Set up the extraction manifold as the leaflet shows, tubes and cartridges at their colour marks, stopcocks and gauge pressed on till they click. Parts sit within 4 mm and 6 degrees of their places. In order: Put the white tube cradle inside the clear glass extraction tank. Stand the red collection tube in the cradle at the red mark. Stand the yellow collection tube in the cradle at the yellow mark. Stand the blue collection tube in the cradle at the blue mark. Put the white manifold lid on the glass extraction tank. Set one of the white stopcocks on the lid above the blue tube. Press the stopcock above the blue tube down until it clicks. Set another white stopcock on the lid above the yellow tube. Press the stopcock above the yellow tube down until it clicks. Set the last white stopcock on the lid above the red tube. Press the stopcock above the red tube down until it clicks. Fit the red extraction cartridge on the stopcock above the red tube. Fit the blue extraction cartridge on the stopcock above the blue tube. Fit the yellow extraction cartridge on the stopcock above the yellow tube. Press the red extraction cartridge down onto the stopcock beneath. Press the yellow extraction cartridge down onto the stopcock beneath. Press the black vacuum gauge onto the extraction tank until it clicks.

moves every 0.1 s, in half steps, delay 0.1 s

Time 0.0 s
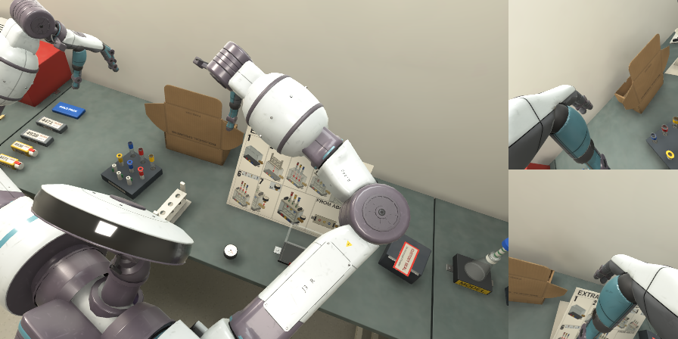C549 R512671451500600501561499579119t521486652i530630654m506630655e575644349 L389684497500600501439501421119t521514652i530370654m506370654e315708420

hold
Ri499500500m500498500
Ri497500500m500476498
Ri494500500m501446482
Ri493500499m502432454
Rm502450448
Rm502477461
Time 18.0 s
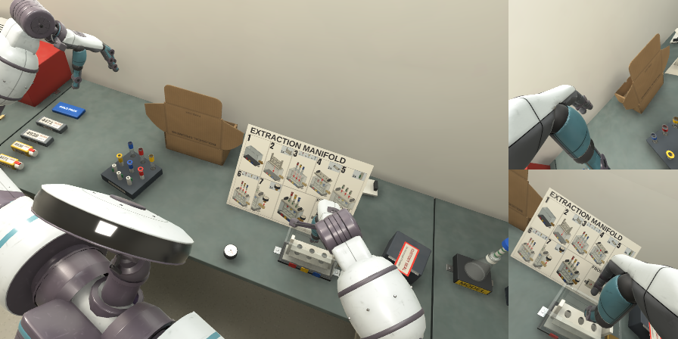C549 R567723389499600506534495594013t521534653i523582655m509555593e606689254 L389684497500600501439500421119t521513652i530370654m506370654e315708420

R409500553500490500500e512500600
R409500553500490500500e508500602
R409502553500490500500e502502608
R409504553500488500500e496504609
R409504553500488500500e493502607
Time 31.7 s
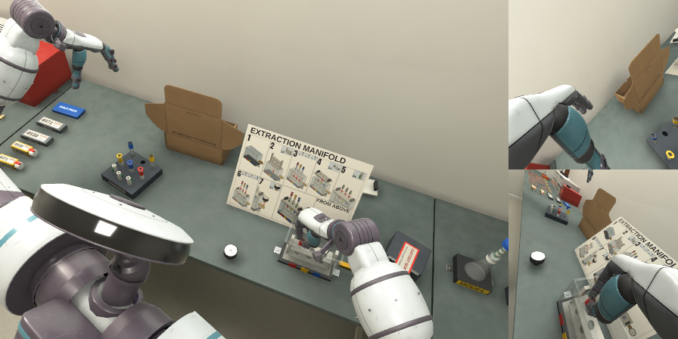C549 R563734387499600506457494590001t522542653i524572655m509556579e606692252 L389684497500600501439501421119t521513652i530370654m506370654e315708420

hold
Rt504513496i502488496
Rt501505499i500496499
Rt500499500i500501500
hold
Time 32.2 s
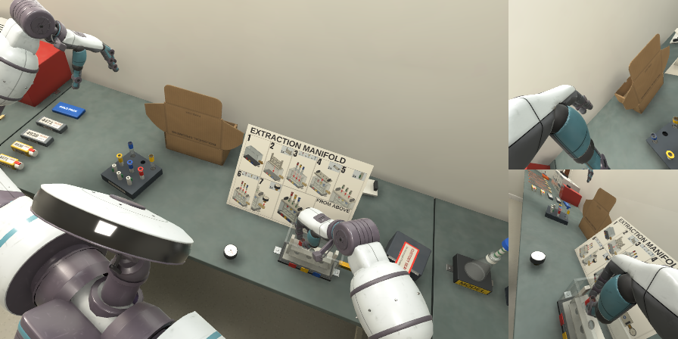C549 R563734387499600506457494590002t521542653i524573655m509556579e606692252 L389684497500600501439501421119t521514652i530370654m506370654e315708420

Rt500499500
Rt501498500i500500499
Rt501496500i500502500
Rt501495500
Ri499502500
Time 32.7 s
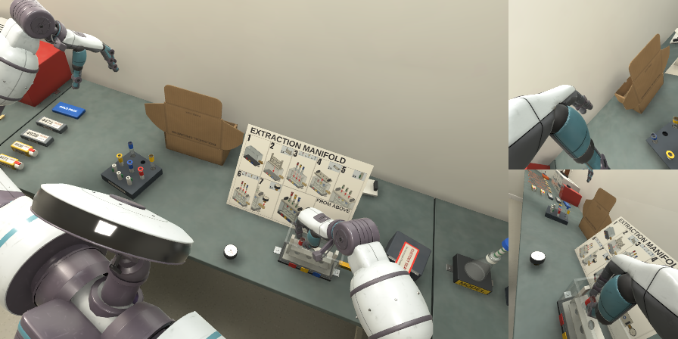C549 R563734387499600506457494590004t521541653i524576655m509556579e606692252 L389684497500600501439501421119t521513652i530370654m506370654e315708420

Rt501494501
Rt502494501
Rt502494501i500499500
Rt502494501i500499500
Rt502493501
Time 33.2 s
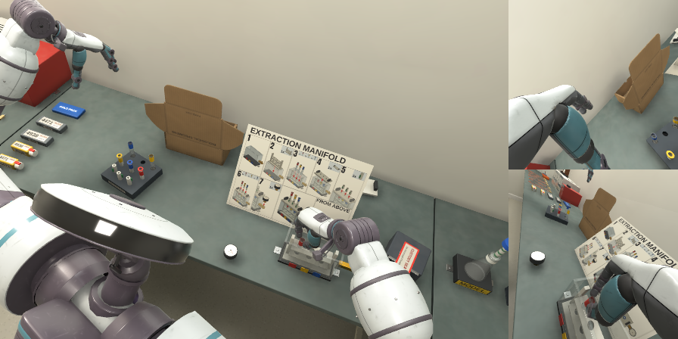C549 R563734387499600506457494590006t521540652i524577655m509556579e606692253 L389684497500600501439501421119t521513652i530370654m506370654e315708420

hold
R499498497t503491501i500501500
R499482497t503488501i500505500m500498504
R497464498t503488501m500499504
R482452510t502491501i499504500m500499509
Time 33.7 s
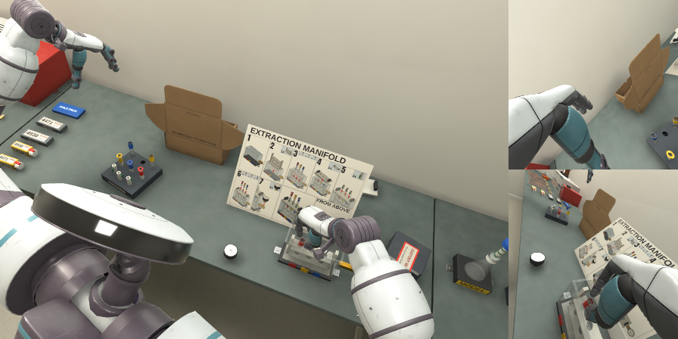C549 R563731387499600506457494590014t522533653i524579655m509555581e606691253 L389684497500600501439501421119t521514652i530370654m506370654e315708420

R462454523500502500500m500500505
R437468538500506500500t500502500m500500503e511484561
R420486551500508500500t498507500m500499505e511480579
R409494556500508500500
R408498555500508500500t499505500
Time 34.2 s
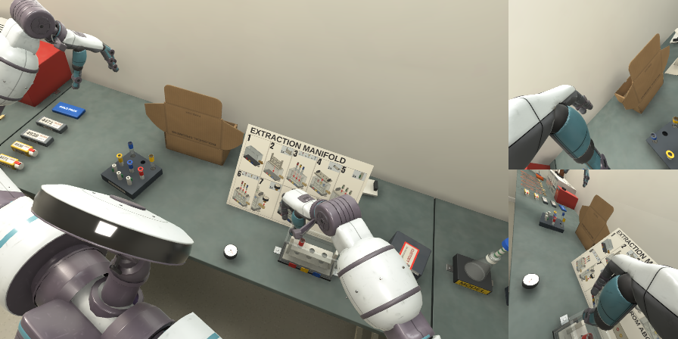C549 R548723396499600506461494592017t522530654i523582655m509554589e608687265 L389684497500600501439501421119t521513652i530370654m506370654e315708420

R409500556500508500500m500501502
R409500556500510500500m499501502e496490609
R409500556500510500500e491486611
R409500553503510499500e485488609
R409500553503512499500e478488612
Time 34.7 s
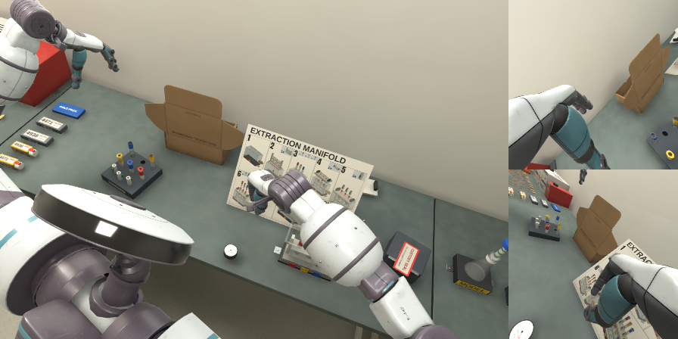C549 R523723411499600505470495595014t522534654i523582655m508554593e607685295 L389684497500600501439500421119t521514652i530370654m506370654e315708420

R411502554502512501500e473494613
R409502556502512501500e463494617
R409504556500512500500e456490617
R409502556500512500500e451488613
R409504553500512500500e447492609
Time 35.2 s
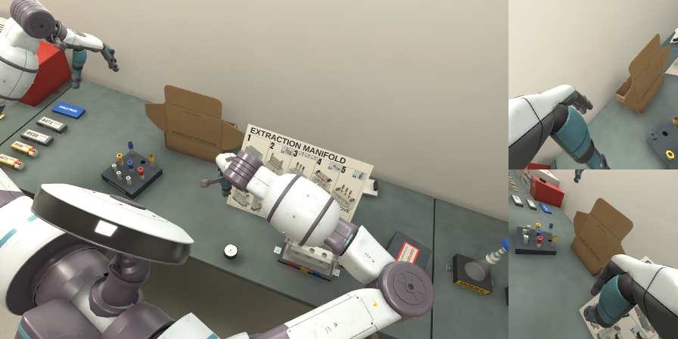C549 R498723426500600505481495598014t522534654i523582655m508554593e598682327 L389684497500600501439500421119t521513652i530370654m506370654e315708420

R409504553503512499500e440492604
R409500556503512499500e432490602
R409500556500512500500e427492598
R411502554500510500500e426492590
R411502554502510501500e420490584
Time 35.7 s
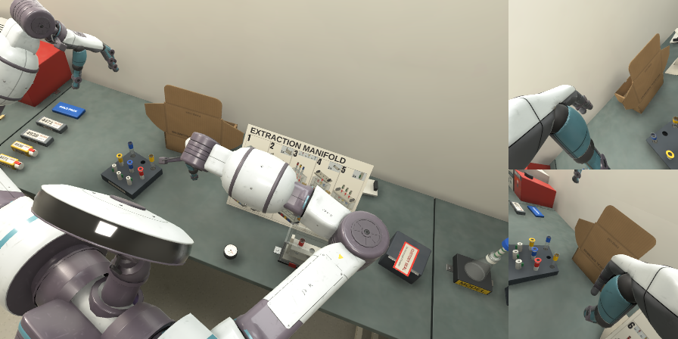C549 R473724441500600504492496600014t522534654i523582655m508554593e580679355 L389684497500600501439500421119t521513652i530370654m506370654e315708420

R411502554503510499500
R411502554503510499500
R411502554502508501500e411496569
R417504551502508501500e415494559
R428504546e424498549
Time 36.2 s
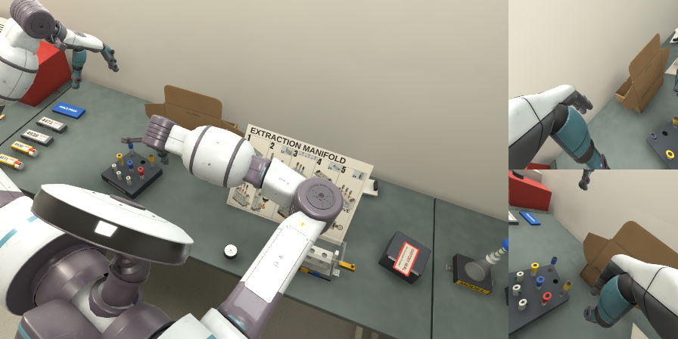C549 R448725455500600504501496600014t522534654i523582655m508554593e557678377 L389684497500600501439500421119t521513652i530370654m506370654e315708420

R440506538503504499500e439504537
R456510529e452504526
R476516515502502501500
R494522506
R501516498
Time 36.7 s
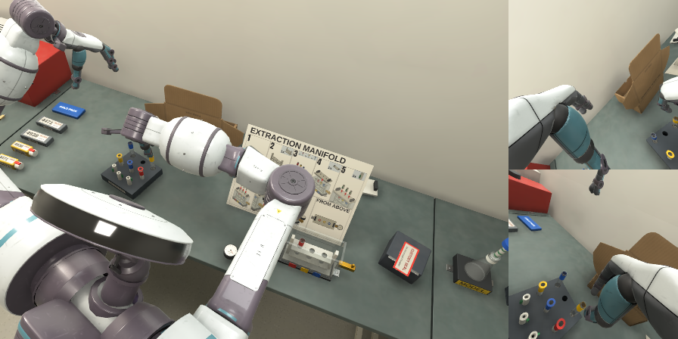C549 R436728463500600505505495600014t522534654i523582655m508554593e541678386 L389684497500600501439501421119t521514652i530370654m506370654e315708420

R501506498
hold
hold
hold
hold
R498512503
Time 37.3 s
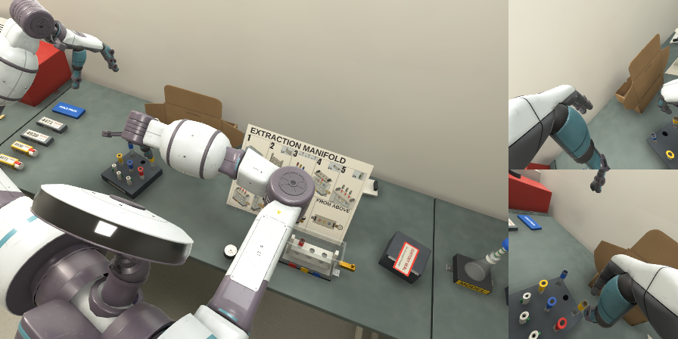C549 R436729463500600505505495600014t522534654i523582655m508554593e541680386 L389684497500600501439501421119t521514652i530370654m506370654e315708420

R494524506
R494532506
R497532505
R499526502e496508502
R500518500
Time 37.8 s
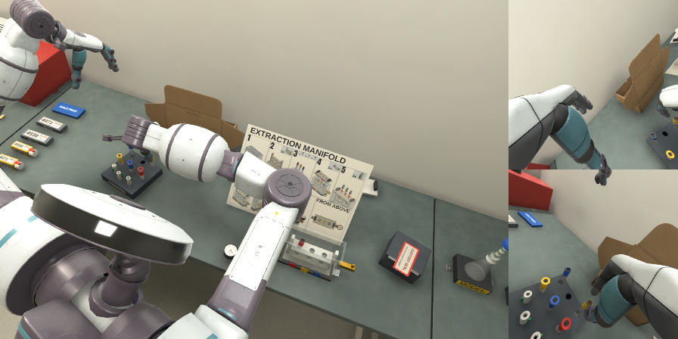C549 R435736464500600505504495600014t522534654i523582655m508554593e540684387 L389684497500600501439501421119t521514652i530370654m506370654e315708420

R500508500
hold
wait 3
Rt500505500i501496500
Rt500506500i501495500
Rt500506500i501495500
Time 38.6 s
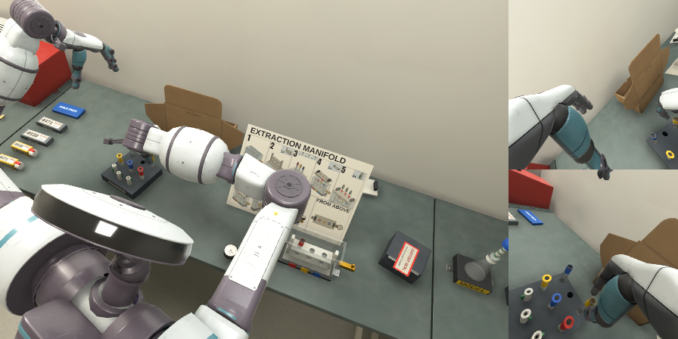C549 R435738464500600505504495600013t522534654i523581655m508554593e540684387 L389684497500600501439501421119t521514652i530370654m506370654e315708420

Rt499506500i500495500
Rt499505500i500495500
Rt499505500i500495500
Rt500504499i500497499
Rt502510497i502490497m501500497
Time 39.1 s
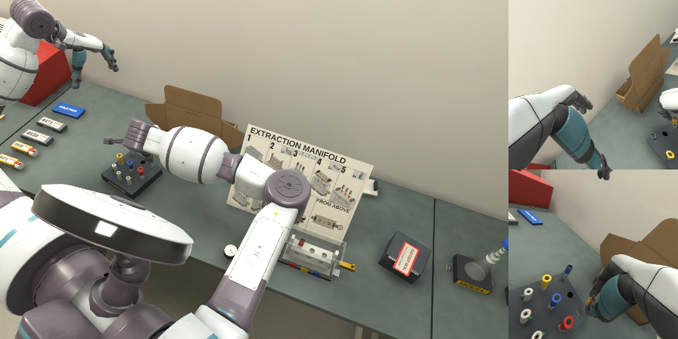C549 R435738464500600505504495600002t521542654i524575655m508554593e540684387 L389684497500600501439501421119t521513652i530370654m506370654e315708420

Rt502517494i503484494m501499496
Rt502519493i503482493
Rt502519493i503480493m500500496
Rm500500496
Rt503519494i503481494m500500496
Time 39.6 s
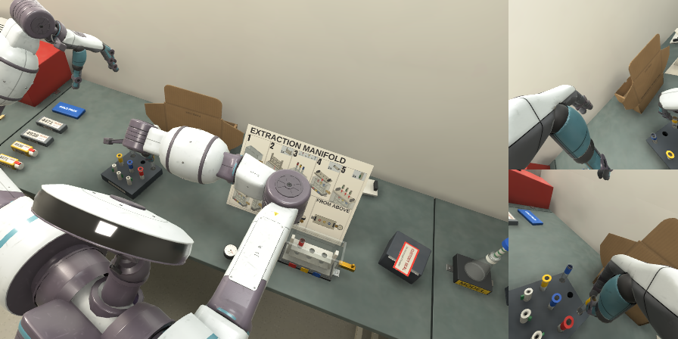C549 R435738464500600505505495600000t521544653i524573655m509554589e540684387 L389684497500600501439501421119t521513652i530370654m506370654e315708420

Rm500500496
hold
Rm500500496
hold
R500490500m500500496
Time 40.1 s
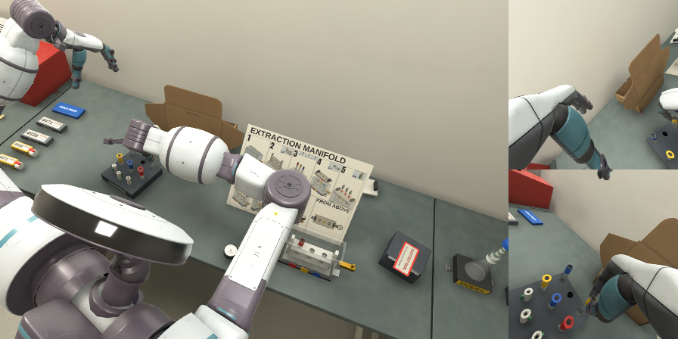C549 R435738464500600505505495600000t521544653i524573655m509554583e540684387 L389684497500600501439501421119t521513652i530370654m506370654e315708420

R500470500
R510450495498498499500
R527438484m500502499e527464484
R550440470500496500500e552446467
R572452458500492500500e577450450
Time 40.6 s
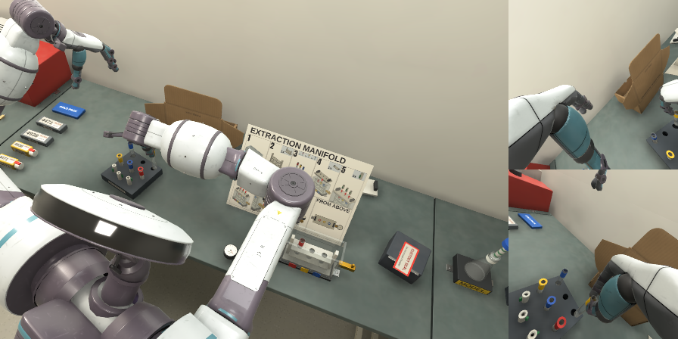C549 R437728462501600505504495600000t521544653i524573655m509554579e543679385 L389684497500600501439501421119t521514652i530370654m506370654e315708420

R587464449500490500500e588474440
R592472445497490501500e593492433
R592474445497490501500e592494426
R591474447497488501500e588496421
R592476445497488501500e583504418
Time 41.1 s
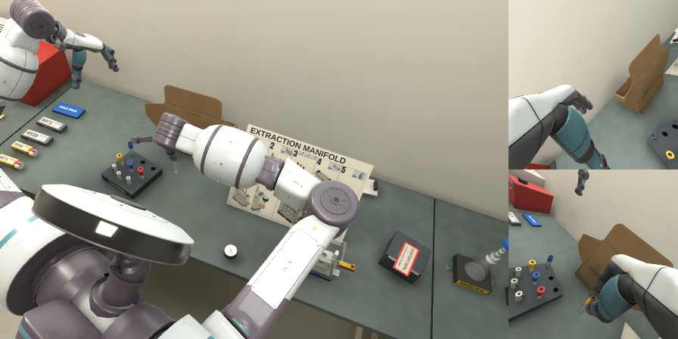C549 R460718449500600506495494600000t521544653i524573655m509556579e566672369 L389684497500600501439501421119t521514652i530370654m506370654e315708420

R592478445497488501500e583506411
R595482444498486499500e578502405
R594480446500486500500e575504398
R592480445499486502500e565510399
R593482443497484501500e560512396
